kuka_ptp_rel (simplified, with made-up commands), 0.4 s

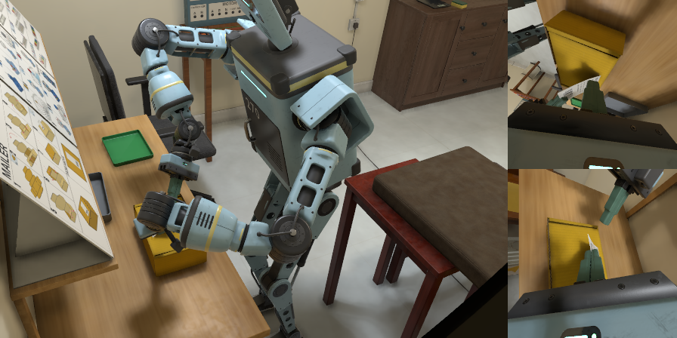R joints 121 6 -130 117 10 -40 62, 419 101 979, 47 64 -60, 78 1 62, 0. L joints 68 43 -51 90 -85 89 -49, 482 195 970, -14 -53 -83, 99 0 -17, 0. Torso joints 489. Base. Camera 685 1110 1883, -37 -71 -61, -90 43 5

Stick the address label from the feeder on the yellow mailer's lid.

R: PTP_REL {A1 -4.15, A2 -1.16, A3 -1.08, A4 0.67, A5 -3.73, A6 -4.22, A7 1.21}
L: PTP_REL {A1 -0.16, A2 -2.77, A3 -1.32, A4 0.41, A5 -1.97, A6 -1.62, A7 2.36}
L: GRIP(0.2)
